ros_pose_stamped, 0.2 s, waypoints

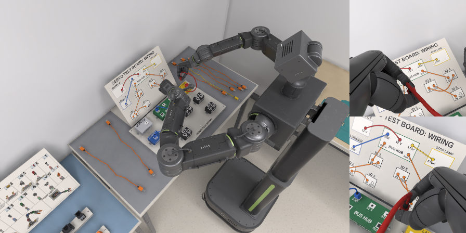R 594 0 1018, -8 41 -91, 100 8 -5, 2, tips 14 27 104, 14 47 106, 5 38 53, -8 36 47, -18 35 43. L 542 148 1105, 30 -41 -86, -94 0 -33, 2, tips 13 -28 104, 14 -48 105, 5 -38 53, -9 -36 47, -18 -35 43. Base. Camera -21 725 2067, 37 -40 -84, -75 -66 -2
right_pose: {position: {x: 0.5936, y: 0.0003, z: 1.0177}, orientation: {x: -0.665, y: -0.716, z: -0.126, w: 0.173}}
right_gripper: {position: 0.0025}
right_thumb: {thumb_x: 0.0137, thumb_y: 0.0274, thumb_z: 0.1042}
right_index: {index_x: 0.0138, index_y: 0.0473, index_z: 0.1057}
right_middle: {middle_x: 0.0054, middle_y: 0.0377, middle_z: 0.0531}
right_ring: {ring_x: -0.0084, ring_y: 0.0357, ring_z: 0.0471}
right_little: {little_x: -0.0185, little_y: 0.0352, little_z: 0.0429}
left_pose: {position: {x: 0.5422, y: 0.1481, z: 1.1049}, orientation: {x: 0.658, y: -0.705, z: 0.263, w: 0.032}}
left_gripper: {position: 0.0021}
left_thumb: {thumb_x: 0.0132, thumb_y: -0.0281, thumb_z: 0.1042}
left_index: {index_x: 0.0136, index_y: -0.0478, index_z: 0.1055}
left_middle: {middle_x: 0.0053, middle_y: -0.0378, middle_z: 0.0532}
left_ring: {ring_x: -0.0086, ring_y: -0.0360, ring_z: 0.0471}
left_little: {little_x: -0.0183, little_y: -0.0349, little_z: 0.0426}
base: {forward: 0.0000, left: 0.0000, turn_left: 0.000}

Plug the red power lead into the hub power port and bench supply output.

right_pose: {position: {x: 0.5715, y: -0.0473, z: 1.0420}, orientation: {x: -0.649, y: -0.729, z: -0.123, w: 0.180}}
right_gripper: {position: 0.0000}
right_thumb: {thumb_x: 0.0158, thumb_y: 0.0462, thumb_z: 0.0970}
right_index: {index_x: 0.0170, index_y: 0.0280, index_z: 0.0972}
right_middle: {middle_x: 0.0054, middle_y: 0.0377, middle_z: 0.0530}
right_ring: {ring_x: -0.0084, ring_y: 0.0357, ring_z: 0.0469}
right_little: {little_x: -0.0182, little_y: 0.0353, little_z: 0.0430}
left_pose: {position: {x: 0.5330, y: 0.1104, z: 1.1607}, orientation: {x: 0.638, y: -0.708, z: 0.301, w: -0.007}}
left_gripper: {position: 0.0000}
left_thumb: {thumb_x: 0.0164, thumb_y: -0.0482, thumb_z: 0.0961}
left_index: {index_x: 0.0174, index_y: -0.0293, index_z: 0.0973}
left_middle: {middle_x: 0.0053, middle_y: -0.0378, middle_z: 0.0531}
left_ring: {ring_x: -0.0089, ring_y: -0.0354, ring_z: 0.0470}
left_little: {little_x: -0.0180, little_y: -0.0349, little_z: 0.0425}
base: {forward: 0.0000, left: -0.0002, turn_left: 0.000}
